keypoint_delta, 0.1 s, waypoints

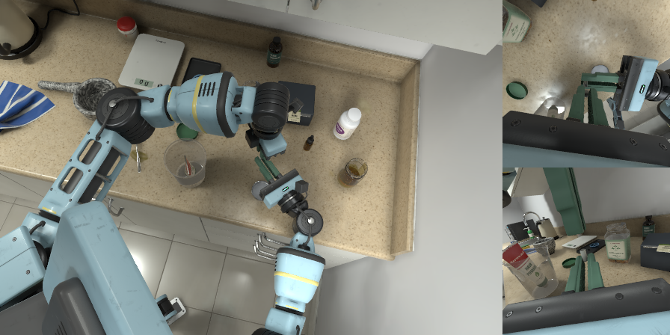R 72 836 348, -56 -1 83, 83 0 56, 7. L 71 776 349, 1 100 -1, 42 -1 -91, 8. Base. Camera 962, 5 93 36, 100 -5 0

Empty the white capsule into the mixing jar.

R537490488548500531544500517 L440540570504500508496500492 B500500500
